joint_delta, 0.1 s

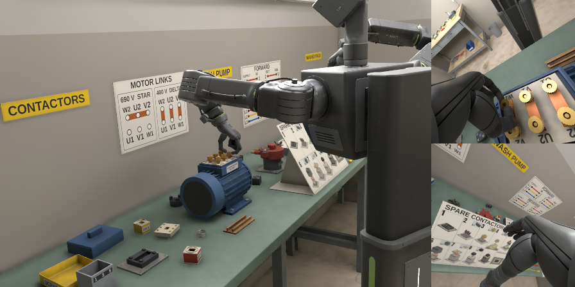R joints 170 73 -134 134 -83 81 -124, 383 -265 432, 0 0 -100, 100 0 0, 81, tips 13 -10 103, 18 89 104, 3 90 105, -11 90 102, -24 88 86. L joints 100 32 -116 78 131 -76 -103, 514 146 190, 13 11 -99, 73 66 17, 7, tips 19 -26 90, 14 -54 93, 6 -37 53, -9 -36 47, -18 -35 43. Torso joints 770. Base. Camera -792 933 599, 85 -48 -23, -50 -86 -7

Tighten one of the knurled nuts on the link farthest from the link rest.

R500500500499500500500500 L517499490502513497499506t499505500i499496500m500500502r500500501l500500501 B500500500
